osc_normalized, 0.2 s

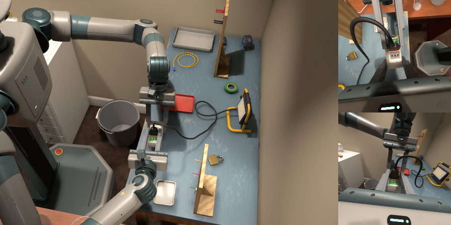R 565 -93 160, 1 97 -24, 100 0 2, 35. L 571 -42 116, 0 -36 -93, -100 0 0, 50. Camera 666 -738 1131, -4 61 -79, 100 9 1

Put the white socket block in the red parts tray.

[0.003, 0.001, -0.017, 0.008, 0.025, -0.001, 1.00, 0.000, 0.000, 0.000, 0.000, 0.000, 0.000, 0.38]
